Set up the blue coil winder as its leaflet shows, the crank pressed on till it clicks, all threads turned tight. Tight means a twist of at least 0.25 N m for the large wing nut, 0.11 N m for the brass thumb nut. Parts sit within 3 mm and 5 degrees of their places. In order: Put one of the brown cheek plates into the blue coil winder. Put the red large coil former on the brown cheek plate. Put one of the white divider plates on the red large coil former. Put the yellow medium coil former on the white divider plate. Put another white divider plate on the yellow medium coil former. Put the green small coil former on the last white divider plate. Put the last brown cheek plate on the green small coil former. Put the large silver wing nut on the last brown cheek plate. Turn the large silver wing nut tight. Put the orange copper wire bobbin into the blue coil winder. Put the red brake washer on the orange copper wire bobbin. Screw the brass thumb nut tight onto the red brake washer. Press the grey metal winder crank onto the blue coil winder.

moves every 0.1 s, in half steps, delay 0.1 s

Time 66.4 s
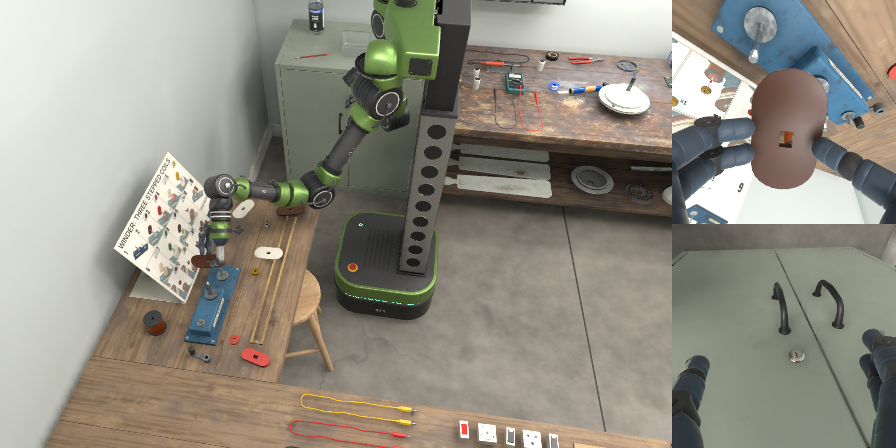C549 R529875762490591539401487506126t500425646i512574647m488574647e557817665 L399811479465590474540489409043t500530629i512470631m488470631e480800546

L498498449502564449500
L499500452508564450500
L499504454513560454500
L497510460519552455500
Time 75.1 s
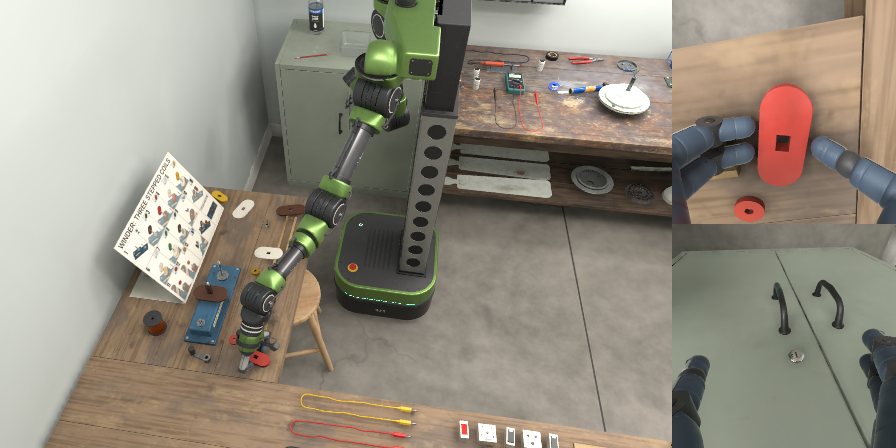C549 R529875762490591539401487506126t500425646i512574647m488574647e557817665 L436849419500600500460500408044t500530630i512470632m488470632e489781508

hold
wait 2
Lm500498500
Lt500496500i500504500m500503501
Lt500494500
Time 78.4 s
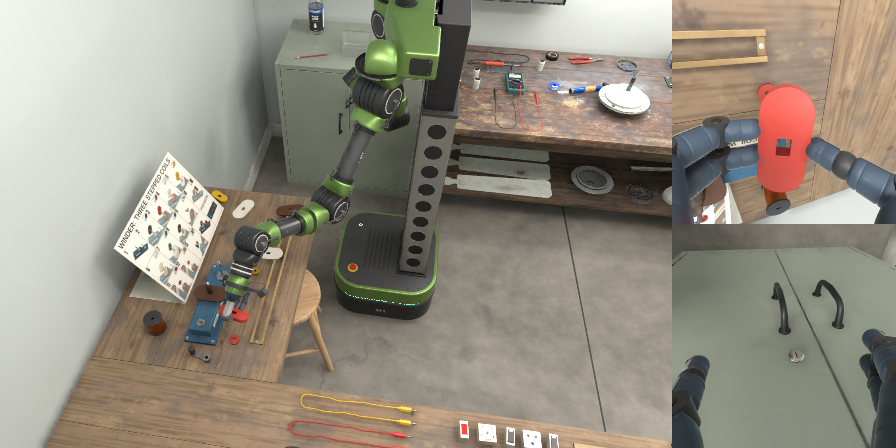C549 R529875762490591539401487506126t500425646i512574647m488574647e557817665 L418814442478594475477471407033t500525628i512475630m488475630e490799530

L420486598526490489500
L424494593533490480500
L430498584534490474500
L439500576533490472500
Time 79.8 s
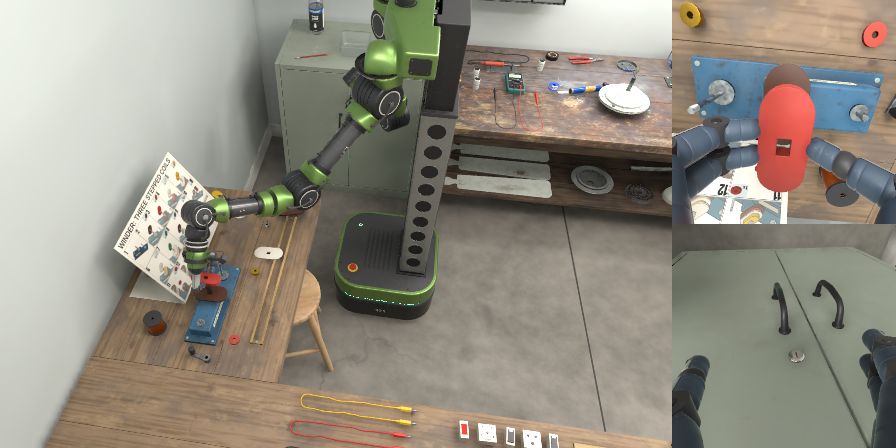C549 R529875762490591539401487506126t500425646i512574647m488574647e557817665 L398816467500600502484502401033t500525628i512475630m488475630e470784530

L502510501501498498500
L501512502
L501512502
L501512502
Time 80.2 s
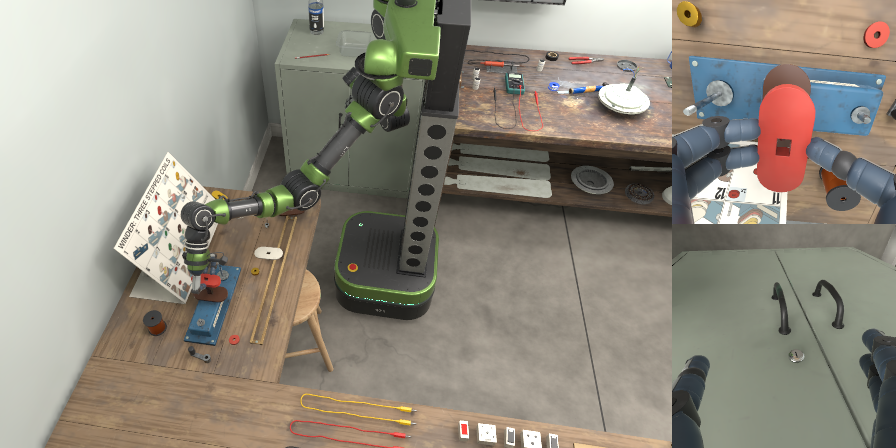C549 R529875762490591539401487506126t500425646i512574647m488574647e557817665 L398818467501600502485502401033t500525628i512475630m488475630e469784530

L502512501
L502512501t500492497i500508496
L504512501
L504512501
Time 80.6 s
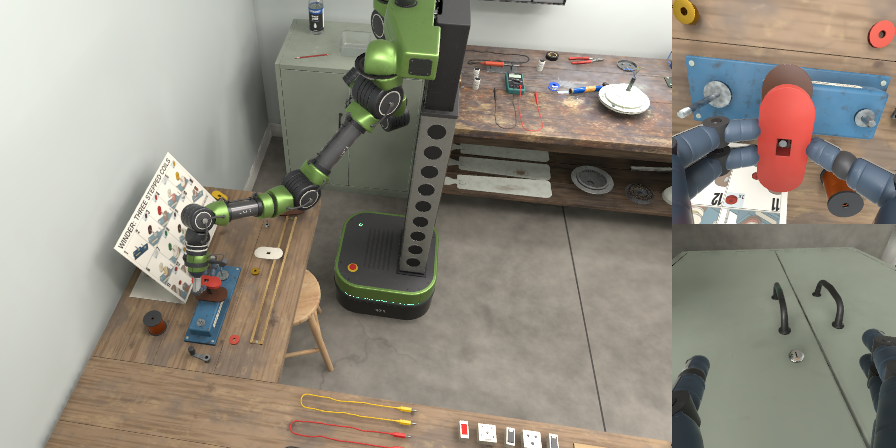C549 R529875762490591539401487506126t500425646i512574647m488574647e557817665 L398821467501600502485503401033t500525628i512475630m488475630e470785530

L504512501
L501512502
L501512502
L502514501
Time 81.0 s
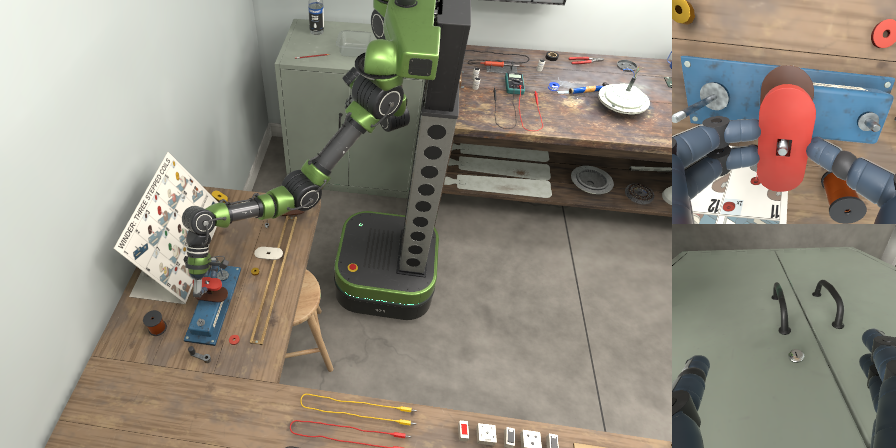C549 R529875762490591539401487506126t500425646i512574647m488574647e557817665 L398823467501600502485502401033t500525628i512475630m488475630e470785531

L502512501
L502512501
L502512501
L502514501
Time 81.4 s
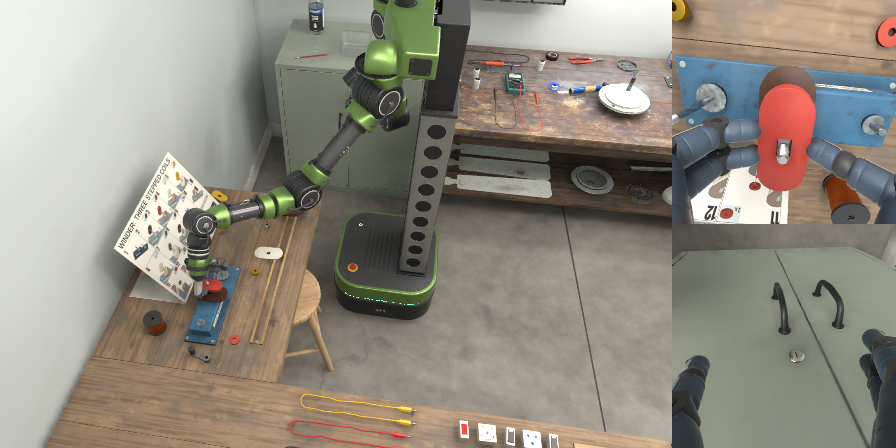C549 R529875762490591539401487506126t500425646i512574647m488574647e557817665 L398825467501600502485502401033t500525628i512475630m488475630e471786531

L502514501
L502514501
L502512501
L502512501
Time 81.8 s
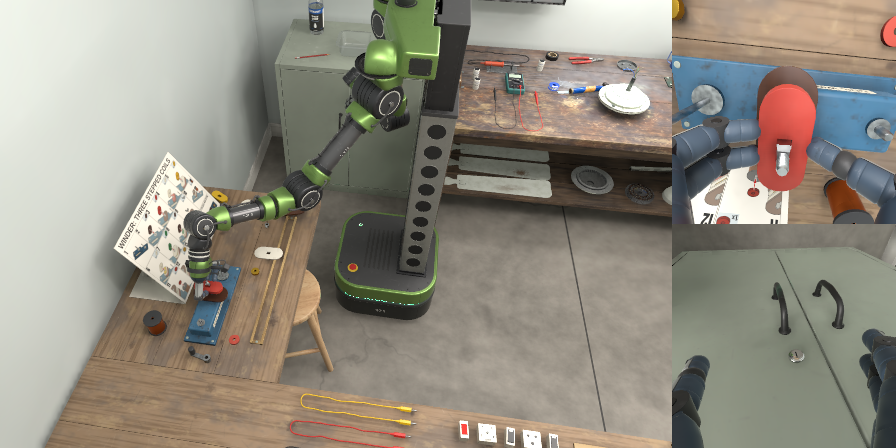C549 R529875762490591539401487506126t500425646i512574647m488574647e557817665 L398828467501600502485502401033t500525628i512475630m488475630e471786531

L502512501
L502514501
L502514501
L502514501
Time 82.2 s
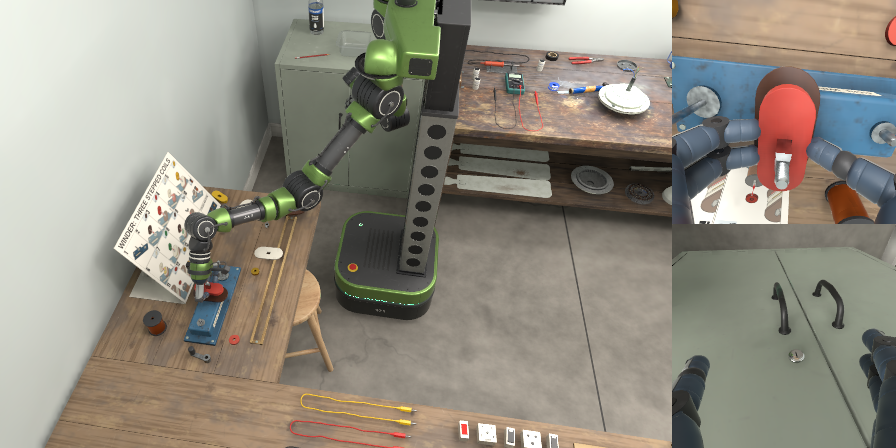C549 R529875762490591539401487506126t500425646i512574647m488574647e557817665 L398830467501600502485502401033t500525628i512475630m488475630e471787531

L502512501
L502512501
L502512501
L502512501
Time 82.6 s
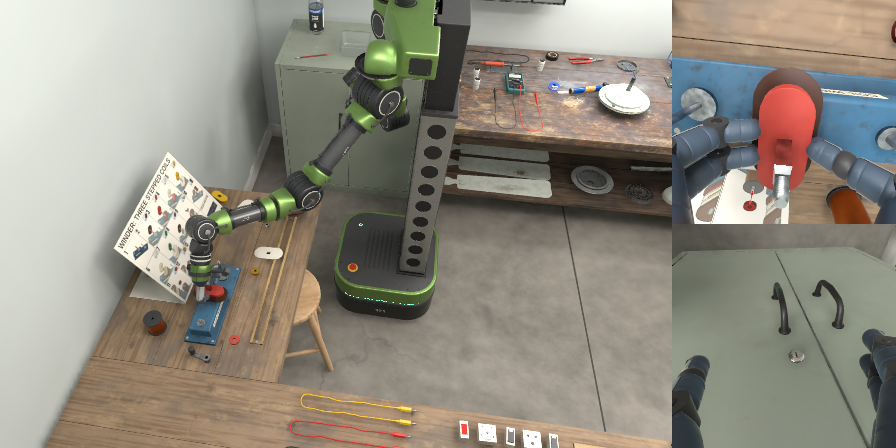C549 R529875762490591539401487506126t500425646i512574647m488574647e557817665 L398833467501600502485502401033t500525628i512475630m488475630e471787531

L502508501
hold
hold
Lt500494498i500506498m500506498
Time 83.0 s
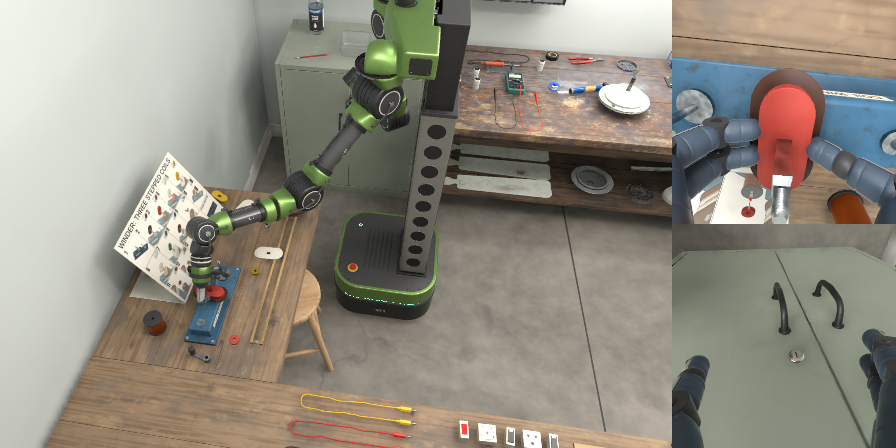C549 R529875762490591539401487506126t500425646i512574647m488574647e557817665 L398834467500600502485502401033t500525628i512475630m488475630e471787532

L502496501t500498499i500502499m500502499
L502494501t500501500i500499500m500499500
L502492501t500502500i500498500m500498500
L502486501t500503500i500497500m500497500
L502480501t500503500i500497500m500497500
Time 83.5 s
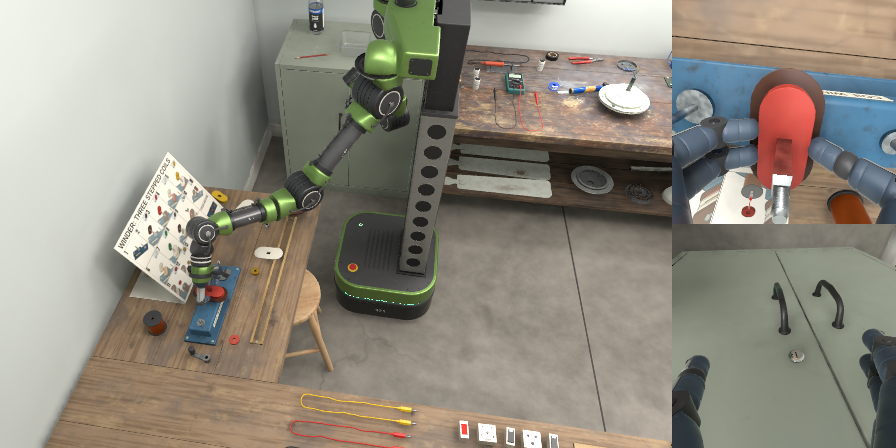C549 R529875762490591539401487506126t500425646i512574647m488574647e557817665 L398833467501600502485502401037t500527628i512473630m488473630e471787531

L502470501
L501460502t500502500m500498500
L503442503i500499500
L505430505t500502501
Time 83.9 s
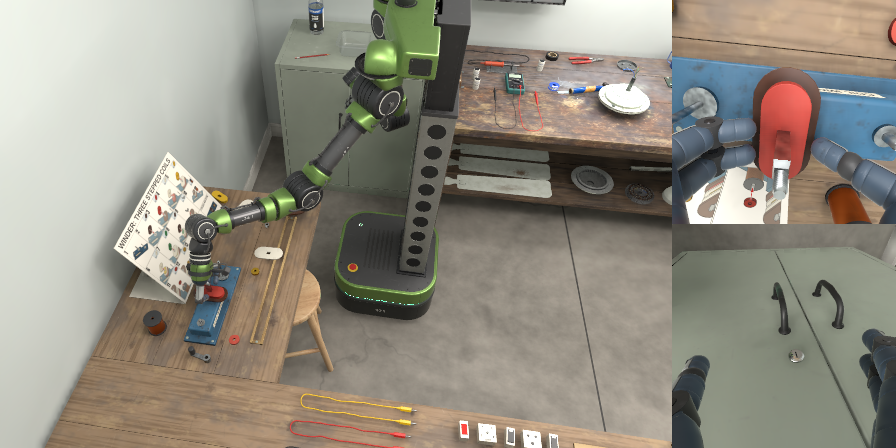C549 R529875762490591539401487506126t500425646i512574647m488574647e557817665 L398828467500600502485502401043t500530628i512471630m488470630e471786531

L512428516495500505500i500499501
L520436524490500512500
L525454530481500522500
L527470530477500529500
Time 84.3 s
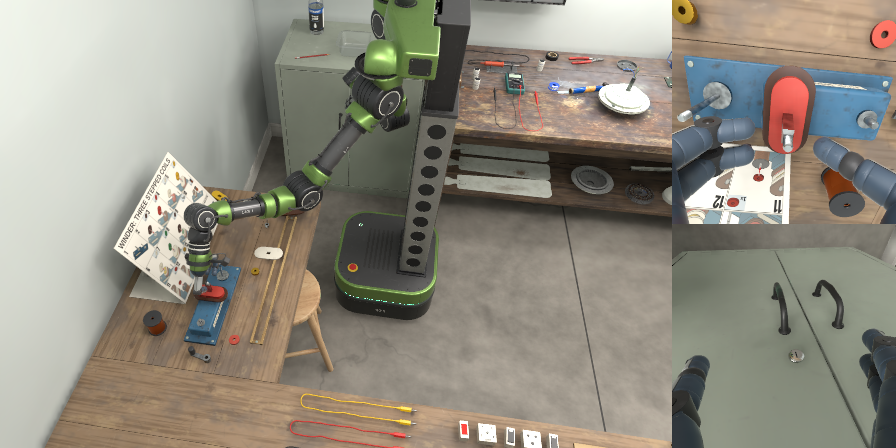C549 R529875762490591539401487506126t500425646i512574647m488574647e557817665 L400818469495600498485497401044t500531629i512470631m488470630e473790534

L534486541475500530500
L544498556476500526500
L557514577484502514500
L570526591491502504500
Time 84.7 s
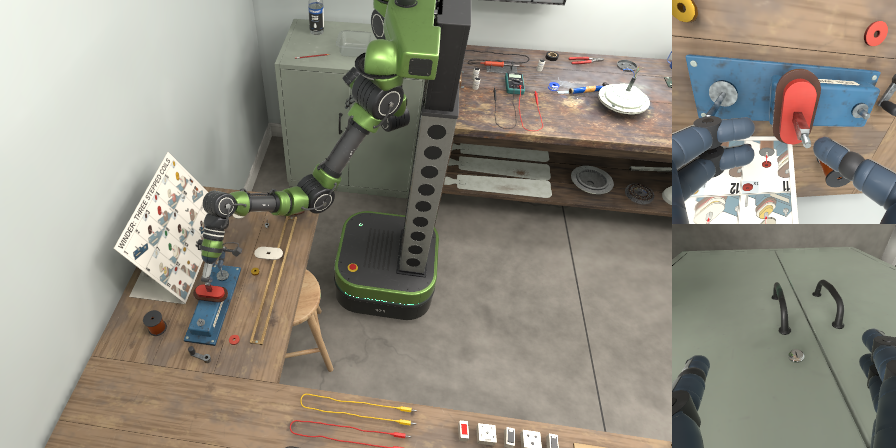C549 R529875762490591539401487506126t500425646i512574647m488574647e557817665 L406817477481597485486482403045t500531629i512470631m488470630e485803544

L579536601497502497500
L582540606500502494500
L584542607501502490500
L582542606504502485500
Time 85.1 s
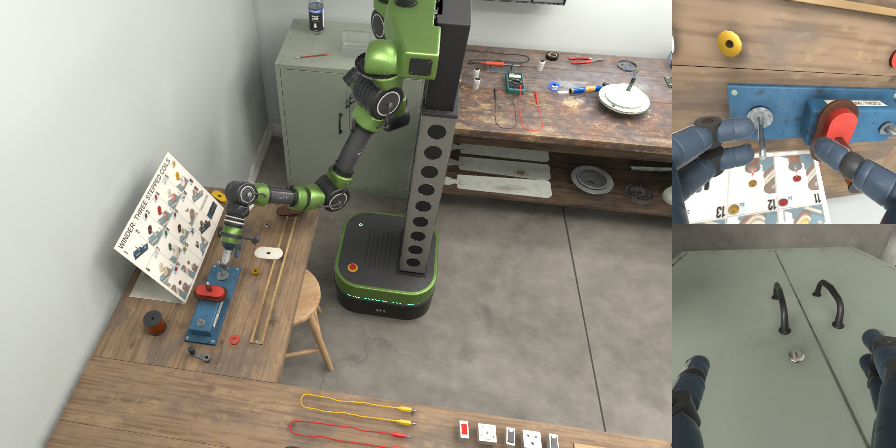C549 R529875762490591539401487506126t500425646i512574647m488574647e557817665 L416822490482597483485481403045t500531629i512470631m488470630e498812555

L579542603511502476500
L574542598516502467500
L568542590519500464500
L559542579519500464500
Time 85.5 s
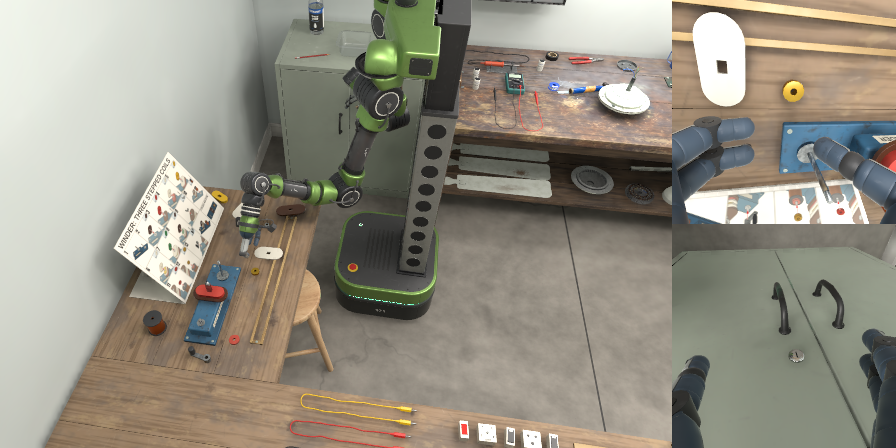C549 R529875762490591539401487506126t500425646i512574647m488574647e557817665 L430830508496599489481489402045t500531629i512470631m488470630e506815561

L547540561515500471500
L534538543510500478500
L522528525
L511516513
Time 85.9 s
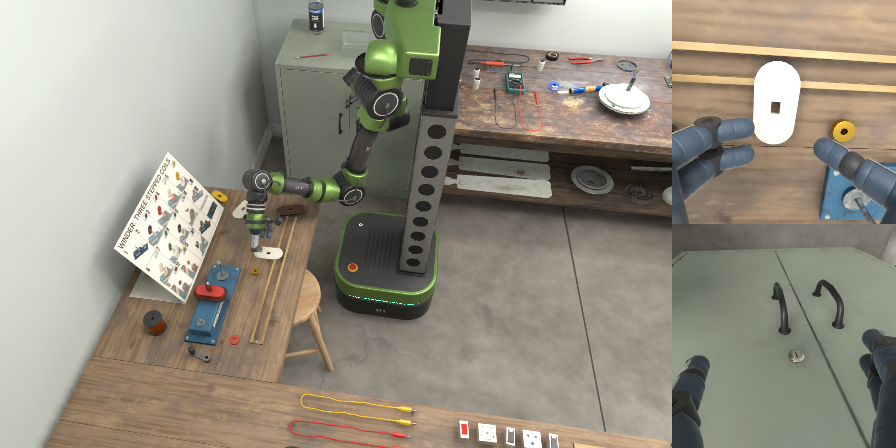C549 R529875762490591539401487506126t500425646i512574647m488574647e557817665 L436835516509599495481497402045t500531629i512470631m488470630e508816564

hold
hold
hold
hold
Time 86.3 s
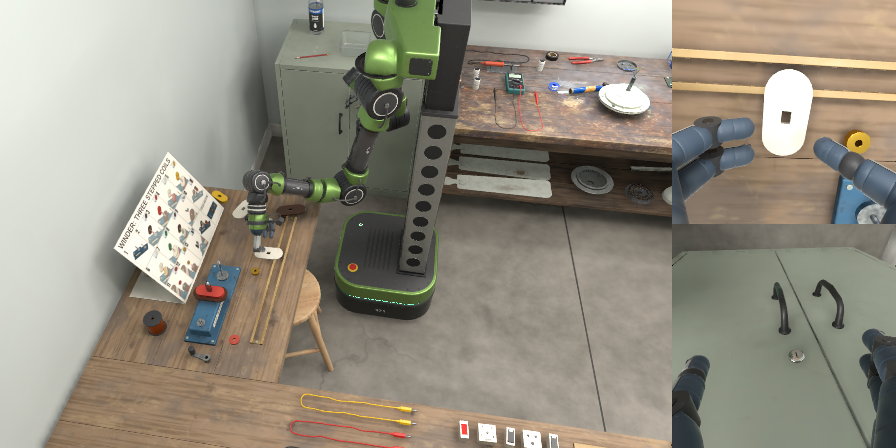C549 R529875762490591539401487506126t500425646i512574647m488574647e557817665 L437837517511599496481498402045t500531629i512470631m488470630e509816564

L504516499502502501500
L507532498
L509548498
L509554498
L507550498
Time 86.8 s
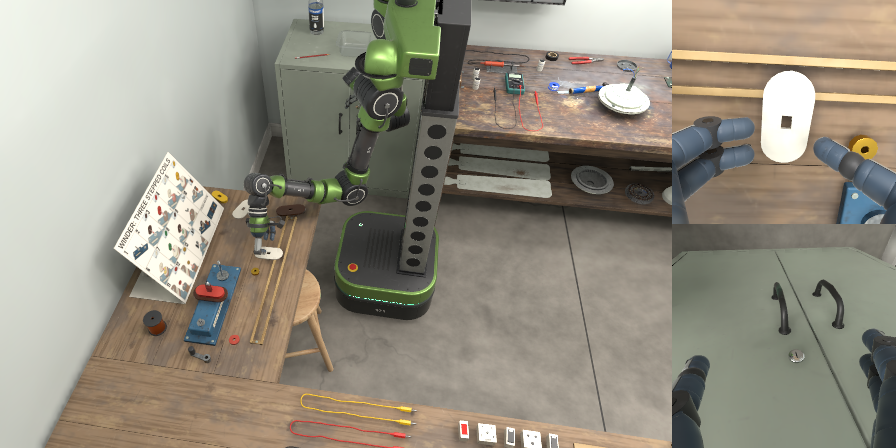C549 R529875762490591539401487506126t500425646i512574647m488574647e557817665 L438843517511599497480499402045t500531629i512470631m488470630e511817565

L507540498
L504524499
hold
hold
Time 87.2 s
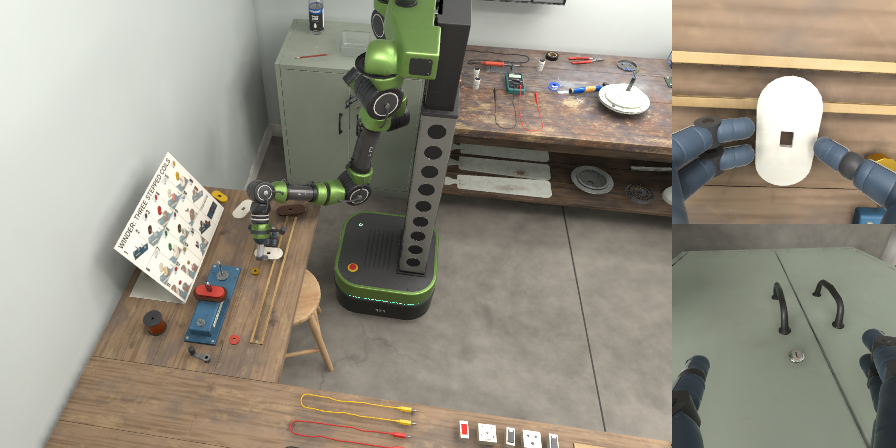C549 R529875762490591539401487506126t500425646i512574647m488574647e557817665 L438848517511599497480499402045t500531629i512470631m488470630e513817565

L502500501
hold
hold
Lt500495500i500505500m500505501
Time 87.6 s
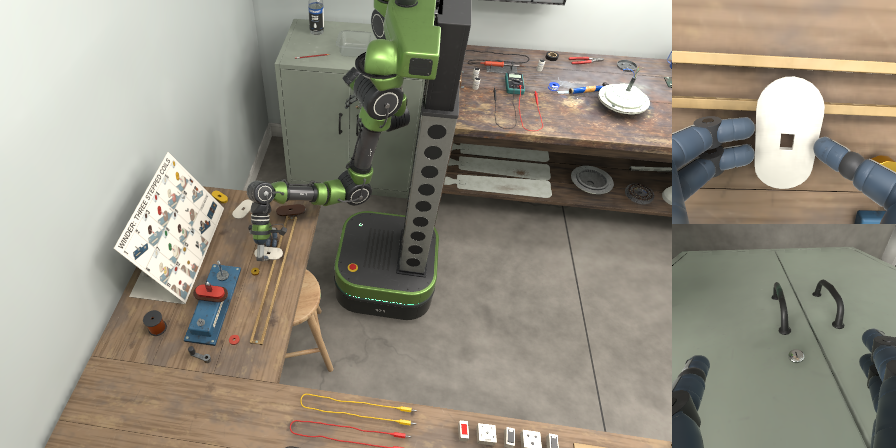C549 R529875762490591539401487506126t500425646i512574647m488574647e557817665 L438848517511599497480499402045t500531629i512470631m488470630e513817565

hold
Lt500495500i500505500
Lt500495500i500499500m500499500
Lt500499500i500501500m500501500
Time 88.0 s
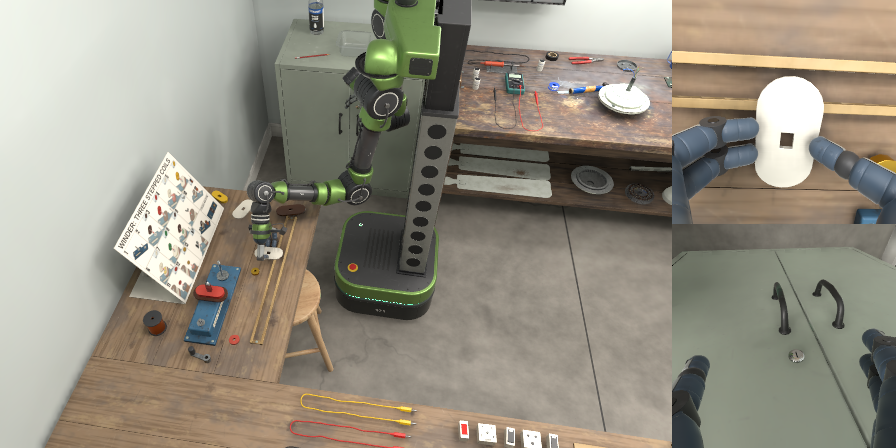C549 R529875762490592539401487506126t500425646i512574647m488574647e557817665 L438848517510599497480499402038t500527630i512472631m488472631e513817565

Lt500496498i500503498m500504498
Li500505498
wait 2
Lt500495498m500505499
L502498499
L502494499
L502488499t500493497i500506498m500506498
L500478500
L499468498499500502500
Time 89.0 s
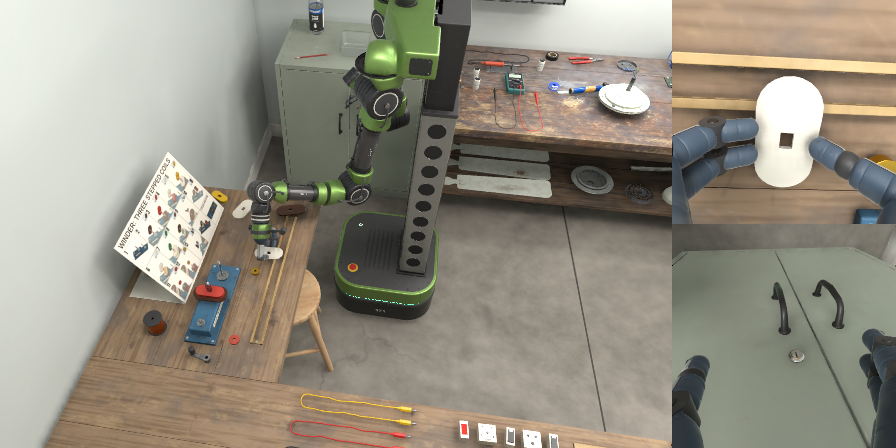C549 R529875762490591539401487506126t500425646i512574647m488574647e557817665 L438847517511599497480499402038t500528629i512473630m488473631e513817565

L489458487498500508500t500491497i500507498m500507498
L480448469494500513500
L461444447487500523500t500490496i500508497m500508497
L446440426482500532500
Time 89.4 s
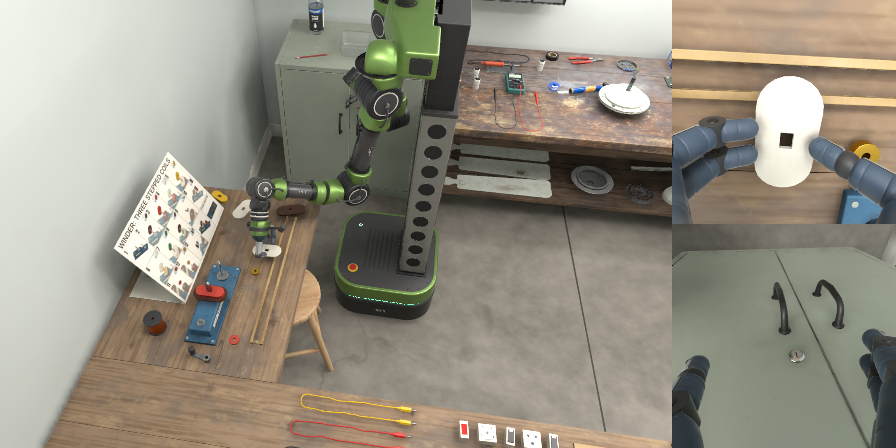C549 R529875762490591539401487506126t500425646i512574647m488574647e557817665 L436841514506600495480496402038t500527629i512473631m488473631e511816564

L435442413476500539500t500489495i500509497m500509497
L431442408475500543500
L429444407473498542500
L429444407477498537500
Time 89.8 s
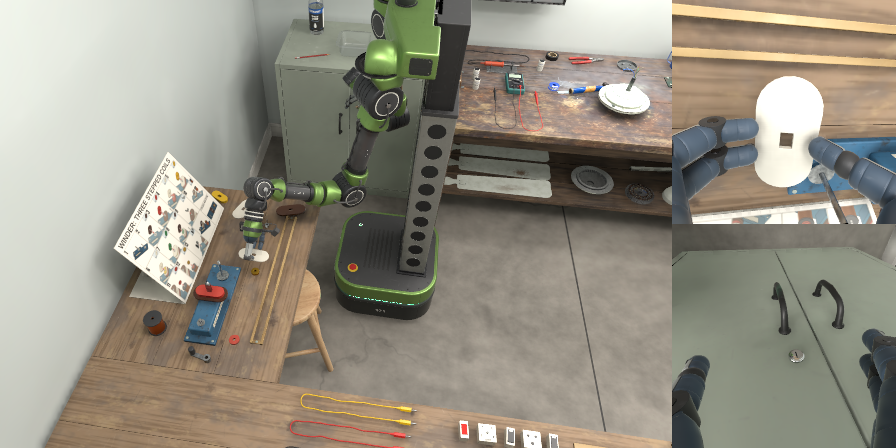C549 R529875762490591539401487506126t500425646i512574647m488574647e557817665 L424831499484597482483479404038t500527629i512473631m488473631e507815560

L428446409488498521500
L429444407501498502500
L427446406512498487500
L427446406521498477500
